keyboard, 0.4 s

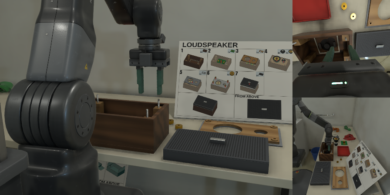R 9 229 942, 1 100 0, 94 -1 -33, 47. Base. Camera 381, 0 26 97, 100 1 0

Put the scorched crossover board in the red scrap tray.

> a75 f6 s3
